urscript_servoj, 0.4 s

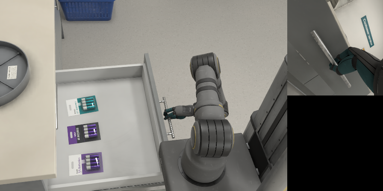R joints 98 83 -22 94 -88 -100 -8, 88 -324 28, 62 -26 -74, 77 0 64, 0, tips 13 36 103, 18 41 105, 4 40 103. Torso joints 484. Camera 373 491 1252, -14 -60 -79, -99 15 5
servoj([1.7111, 1.4482, -0.3827, 1.6468, -1.5378, -1.7387, -0.1382])
rq_move(255)
set_thumb([0.013, 0.036, 0.103])
set_index([0.018, 0.041, 0.105])
set_middle([0.004, 0.040, 0.103])
set_torso([0.484])

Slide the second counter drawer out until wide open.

servoj([1.8443, 1.4527, -0.3977, 1.5558, -1.6530, -1.7518, -0.1069])
set_thumb([0.020, 0.070, 0.080])
set_index([0.014, 0.016, 0.088])
set_middle([0.004, 0.031, 0.098])
